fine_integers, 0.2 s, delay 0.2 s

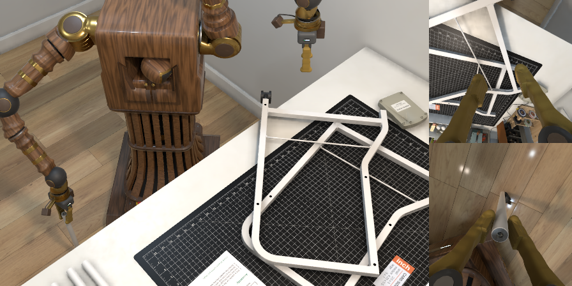R 375 -321 334, 15 -2 -99, -57 -82 -7, 18. L 239 470 1007, -1 14 -99, -99 11 2, 43. Camera 1299 252 1878, -65 -2 -76, -5 100 1
37535,-32133,33364,-29651,9370,-2270,1762,23855,47006,100710,-20329,22745,1620,4338

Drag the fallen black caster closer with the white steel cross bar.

37489,-32678,33400,-28971,11518,-2281,0,23830,47010,100724,-20330,22746,1614,4338
